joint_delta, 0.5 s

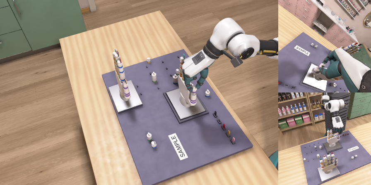R joints 32 22 85 14 -81 11, 583 -403 1030, 1 0 -100, 97 -24 1, 3, tips 17 34 124, 18 59 126, 7 45 62, -10 43 56, -22 42 51. Torso joints 451. Base. Camera 1010 107 1783, -25 -60 -76, -87 49 -9

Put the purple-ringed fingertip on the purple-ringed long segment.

R498500499498506497497t502521492i502480492m500499501r500499500l501500500 B500500500
